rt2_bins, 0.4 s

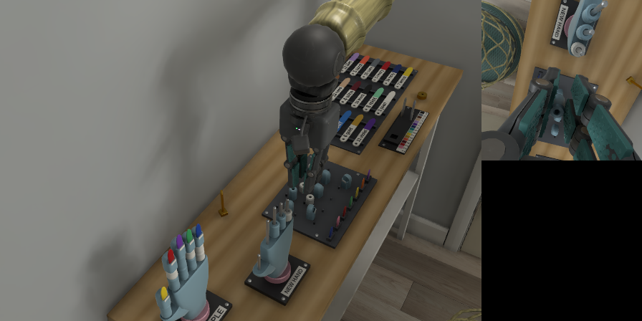R 486 297 196, -1 0 -100, 97 23 -1, 16. Camera 106 793 791, 55 -50 -67, -70 -72 -3

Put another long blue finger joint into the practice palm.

0 117 194 157 128 128 128 255
